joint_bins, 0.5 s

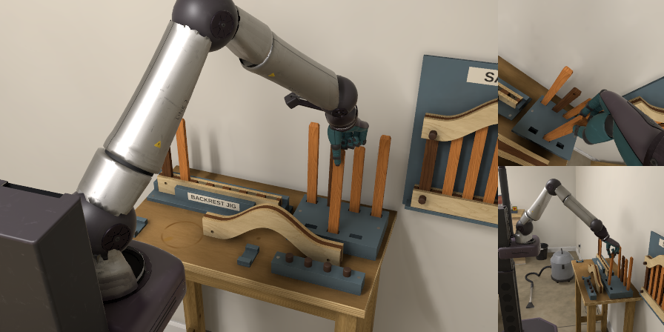R joints 29 41 -6 86 49 28 -69, 602 -266 1045, 0 0 -100, 100 -5 0, 0, tips 15 36 125, 16 58 126, 6 44 74, -10 40 65, -21 39 59. Torso joints 783. Base. Camera -539 -475 1761, 79 29 -54, 34 -94 -2

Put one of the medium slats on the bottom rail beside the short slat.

121 108 116 129 114 146 146 0 129 133 126 129 123 126 129 128 125 128 128 125 129 128 126 128 128 128 128
